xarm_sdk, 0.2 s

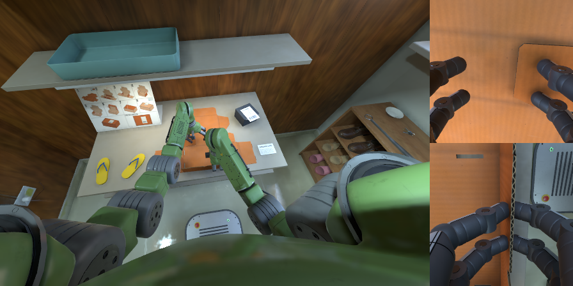R 391 -61 74, 1 0 -100, -100 1 -1, 0, tips 19 2 143, 18 14 144, -18 14 143, -18 1 143. L 600 28 30, 0 -14 -99, -1 99 -14, 67, tips 19 41 146, 18 -41 147, -18 -41 146, -18 40 146. Base. Camera 99 -10 784, 51 -7 -86, -14 -99 0
right.set_servo_cartesian([390.9, -61.3, 73.9, -179.7, 0.0, -90.4])
right.set_gripper_position(0)
right.move_thumb(18.7, 1.9, 142.9)
right.move_index(18.4, 14.5, 143.7)
right.move_middle(-18.4, 14.0, 143.2)
right.move_ring(-18.4, 1.3, 142.8)
left.set_servo_cartesian([599.9, 28.0, 29.7, -171.9, 0.0, -179.7])
left.set_gripper_position(449)
left.move_thumb(18.5, 41.2, 146.4)
left.move_index(18.4, -41.5, 147.0)
left.move_middle(-18.4, -40.8, 146.4)
left.move_ring(-18.4, 39.8, 145.8)
base.move(0.0, 0.0, 0.0)

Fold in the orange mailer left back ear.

right.set_servo_cartesian([390.7, -61.9, 71.4, -179.9, -0.1, -90.0])
right.move_thumb(18.6, 15.8, 134.5)
right.move_index(18.4, -15.4, 125.9)
right.move_middle(-18.4, -10.6, 130.3)
right.move_ring(-18.4, 27.1, 124.2)
left.set_servo_cartesian([598.7, 28.1, 25.0, -171.5, -0.2, -179.8])
left.move_index(18.4, -41.8, 146.9)
left.move_middle(-18.4, -41.1, 146.5)
left.move_ring(-18.4, 40.2, 146.4)
base.move(-0.1, -0.2, 0.0)
